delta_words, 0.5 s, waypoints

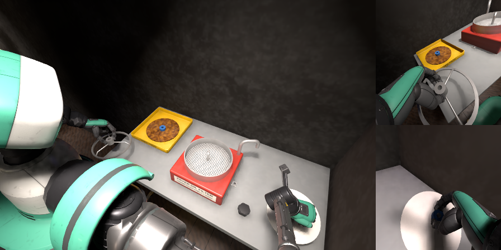R 372 732 303, 8 96 27, 96 -1 -27, 26, tips 16 28 124, 24 66 125, 7 71 125, -10 41 57, -22 41 52. L -399 695 638, 24 94 -24, -69 -1 -73, 24, tips 16 -29 124, 24 -68 125, 6 -67 125, -10 -43 56, -22 -42 51. Base. Camera 804, -2 69 72, 100 2 0

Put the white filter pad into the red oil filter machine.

R left 29 up 96 away 23 tipaway 0 close 16t499503499i499498500m499495499r499503498l500501499 L up 1 close 15t504475491i498514496m500512495r500500500l501501500 B500500500
